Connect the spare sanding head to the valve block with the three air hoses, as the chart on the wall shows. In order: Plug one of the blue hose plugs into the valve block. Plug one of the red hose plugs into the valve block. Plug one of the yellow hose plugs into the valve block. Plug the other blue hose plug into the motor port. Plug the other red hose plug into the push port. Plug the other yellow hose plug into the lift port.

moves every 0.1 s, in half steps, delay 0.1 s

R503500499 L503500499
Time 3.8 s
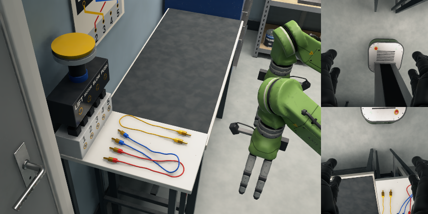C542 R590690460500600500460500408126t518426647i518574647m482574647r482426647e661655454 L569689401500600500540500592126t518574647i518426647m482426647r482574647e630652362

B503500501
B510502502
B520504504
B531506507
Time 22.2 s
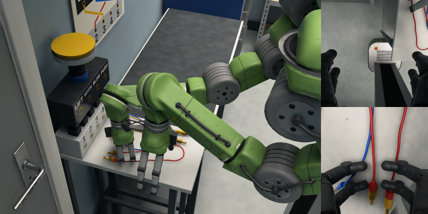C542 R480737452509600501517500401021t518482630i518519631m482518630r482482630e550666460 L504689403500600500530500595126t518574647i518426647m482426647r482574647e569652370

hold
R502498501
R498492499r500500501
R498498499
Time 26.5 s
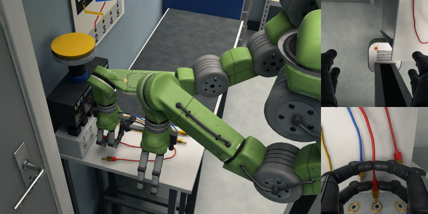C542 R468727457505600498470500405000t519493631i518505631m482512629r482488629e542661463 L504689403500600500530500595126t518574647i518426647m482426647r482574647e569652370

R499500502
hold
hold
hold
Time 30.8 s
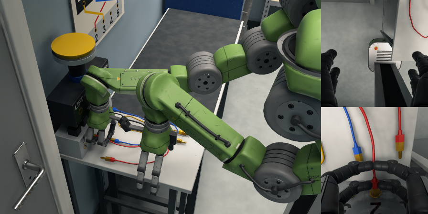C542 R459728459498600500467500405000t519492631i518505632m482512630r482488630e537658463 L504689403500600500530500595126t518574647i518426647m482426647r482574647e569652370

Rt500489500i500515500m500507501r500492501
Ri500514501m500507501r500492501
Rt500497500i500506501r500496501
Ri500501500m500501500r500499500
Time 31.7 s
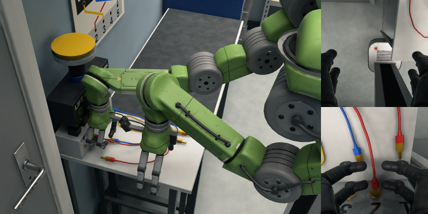C542 R460727459498600500468500405022t519481631i518519630m482519631r482481631e538659463 L504689403500600500530500595126t518574647i518426647m482426647r482574647e569652370

R582462494500458500500
R606476499501438498500
R615488503501426498500
R613494502501422498500
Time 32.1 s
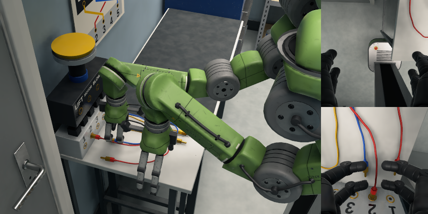C542 R475720458497600500495500400022t519481631i518519631m482518631r482481631e554665463 L504689403500600500530500595126t518574647i518426647m482426647r482574647e569652370

R613498502501422496500
R609498503501420496500
R602498505501416496500
R594500508501412496500
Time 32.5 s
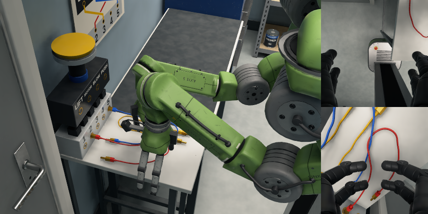C542 R498718459498600499550500413022t519481631i518519631m482518631r482481631e576669464 L504689403500600500530500595126t518574647i518426647m482426647r482574647e569652370

R578502513501410496500
R562504516501408498500
R547506518503408499500
R535508520503408499500
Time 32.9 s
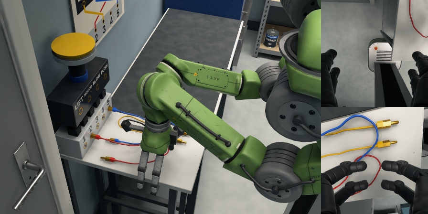C542 R515719462499600499592500461022t519481631i518519631m482518631r482481631e591667465 L504689403500600500530500595126t518574647i518426647m482426647r482574647e569652370

R522508522503408499500e521480501 Le500502500
R511510523500410500500
R505510523500410500500
R498512525502410501500
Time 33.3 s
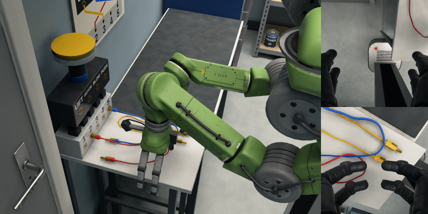C542 R520720466500600500596500527022t519481631i518519631m482518631r482481631e597664466 L504689403500600500530500595126t518574647i518426647m482426647r482574647e569652370

R490512524502408501500
R486512523500414500500
R487508519499430502500
R493506515501450503500
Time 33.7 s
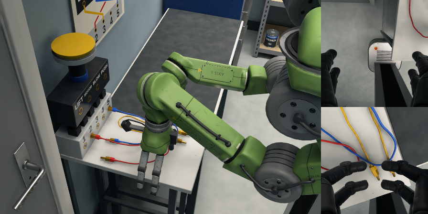C542 R518723471500600500560500580022t519481631i518519631m482518631r482481631e595662466 L504689403500600500530500595126t518574647i518426647m482426647r482574647e569653370

R498504506501474503500
hold
R503498499500500500500
hold
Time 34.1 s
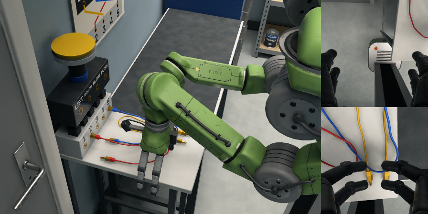C542 R517724473499600500540500592022t519481631i518519631m482518631r482481631e594662466 L504689403500600500530500595126t518574647i518426647m482426647r482574647e569653370

hold
R520510484502496501500t500497500i500503500m500503500r500497500
R539522467501492503500
R550532458501488503500t500498500
R548536457499488502500
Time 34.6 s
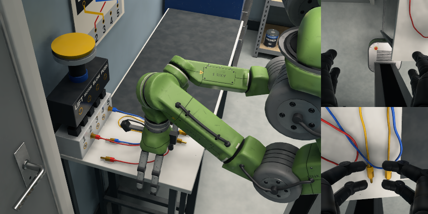C542 R520727470499600501537500593025t519479631i518520631m482520631r482480631e598663466 L504690403500600500530500595126t518574647i518426647m482426647r482574647e569653370

R532536468
R508530482
R489518488
R484510486
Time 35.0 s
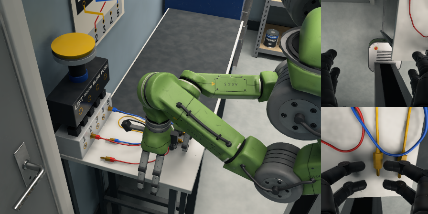C542 R527734463498600501532500595027t519479631i518522631m482521631r482478631e604665466 L504689403500600500530500595126t518574647i518426647m482426647r482574647e569653370

R480506491
R477504501
R474502508
R473500510
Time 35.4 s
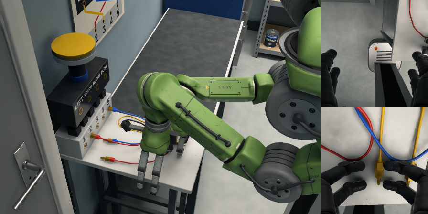C542 R522736462498600501532500595027t519479631i518522631m482521631r482478631e600666466 L504689403500600500530500595126t518574647i518426647m482426647r482574647e569653370

R473500512
R473502512
R481506506
R492512504
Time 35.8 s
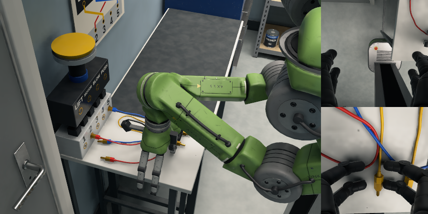C542 R516736464498600500532500595027t519479631i518522631m482521631r482478631e594667466 L504689403500600500530500595126t518574647i518426647m482426647r482574647e569653370

hold
hold
Rm500501501
hold
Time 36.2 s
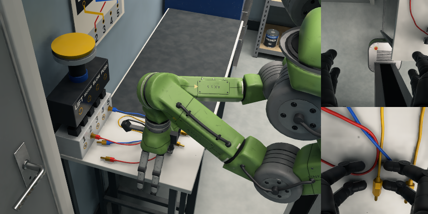C542 R515737464498600500532500595027t519479631i518521630m482521630r482479630e593667466 L504689403500600500530500595126t518574647i518426647m482426647r482574647e569653370

hold
R501504503504500508500t500506500i500496501m500496501r500504501
R501500504506500515500t500505500
Rt500505500i500495500m500496501r500504501
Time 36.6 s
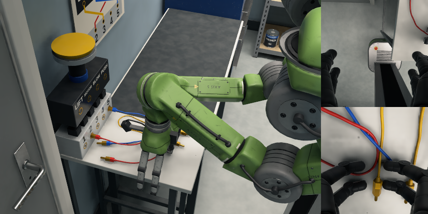C542 R515737465496600501532500595026t519479631i518521630m482520630r482479630e594667466 L504689403500600500530500595126t518574647i518426647m482426647r482574647e569653370

Rt500503500i500495500m500496501r500504501
Ri500495499m500495500r500505500
Rt500502500i500495500
Rt500503500i500495500m500500501r500500501
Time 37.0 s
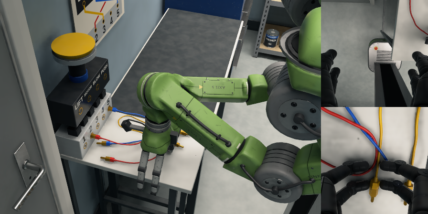C542 R515737465492600503532500595014t519485631i518515631m482515630r482484630e596667466 L504689403500600500530500595126t518574647i518426647m482426647r482574647e569653370

Rt500503500i500495500m500501500r500499500
Rt500504500i500495500
Rt500504500i500495500
Rt500504500i500495500
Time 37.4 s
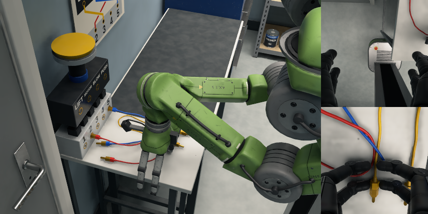C542 R515737465492600503532500595006t519488631i518510631m482515630r482485630e596667466 L504689403500600500530500595126t518574647i518426647m482426647r482574647e569653370

Rt500504500i500494500
Rt500504500i500494500
Rt500504500i500494499
Rt500504497i500492495m500494498r500506498
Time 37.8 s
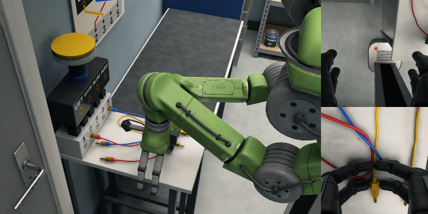C542 R515737465492600503532500595000t519492631i518507632m482515630r482484630e596667466 L504689403500600500530500595126t518574647i518426647m482426647r482574647e569653370

Rt500512490i500480484m500481489r500519489
Rt500519483i500471473m500472479r500528479
Rt500521482i500470471m500471477r500529477
Rt500520483i500470473m500473479r500528479
